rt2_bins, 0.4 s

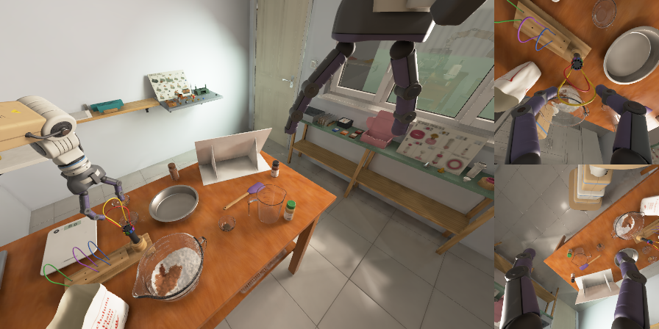R 334 -124 614, 0 0 -100, 0 100 0, 126, tips 0 -74 146, 0 74 147. L 461 442 266, -3 -15 -99, 98 -21 0, 60, tips 0 38 146, 0 -38 147. Base. Head 1 38. Camera 102 5 724, 79 2 -62, 3 -100 0

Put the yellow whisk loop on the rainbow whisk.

0 128 128 128 128 128 128 0 128 128 128 128 128 128 128 128 121 128 128 128 165 128 128 128 128 128 128 128 128 128 128 128
